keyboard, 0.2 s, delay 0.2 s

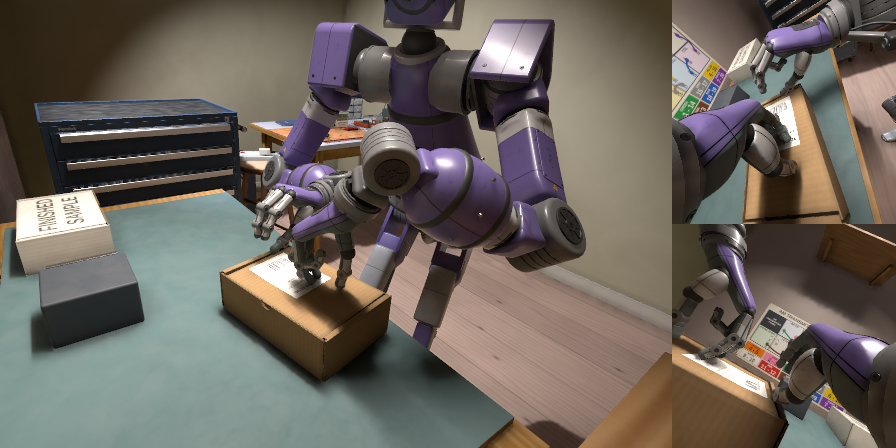R -99 302 603, -49 59 -64, -39 -81 -45, 31, tips 13 18 125, 23 65 125, 6 64 125, -10 40 66. L 0 322 517, 8 100 -4, 88 -9 -46, 30, tips 15 -24 125, 24 -68 125, 6 -70 125, -10 -40 66. Base. Camera 419, 2 41 91, 100 -5 0

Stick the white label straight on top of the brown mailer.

R> a6 f8 s14 x2 thumb 1 4 0 L> x1 index -1 -2 1
